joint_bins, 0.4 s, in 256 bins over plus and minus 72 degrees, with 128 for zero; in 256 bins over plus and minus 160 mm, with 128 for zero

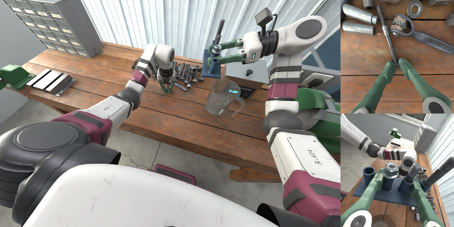R joints 59 18 68 -90 97 -56, 500 -7 279, -9 93 -36, 99 10 0, 53. L joints 49 16 65 -162 114 23, 537 174 14, -1 0 -100, 26 -97 0, 10. Torso joints 733. Camera 116 20 505, 49 15 -86, 30 -95 0

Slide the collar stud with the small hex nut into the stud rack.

128 128 128 128 128 128 112 128 128 128 128 128 128 64 128
